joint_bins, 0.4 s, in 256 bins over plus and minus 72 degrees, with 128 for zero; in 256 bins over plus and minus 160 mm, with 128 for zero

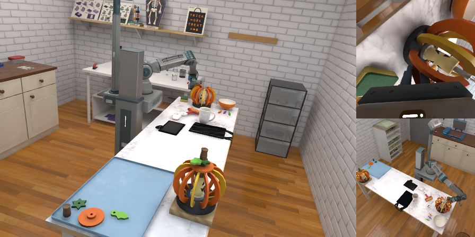R joints 50 72 46 75 -71 97 -138, 490 -333 74, -60 -34 -72, -30 -74 60, 19. Torso joints 567. Base. Camera -1693 -704 738, 90 21 -38, 27 -96 11

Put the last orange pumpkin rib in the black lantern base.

128 129 128 128 127 126 128 0 128 128 128 128
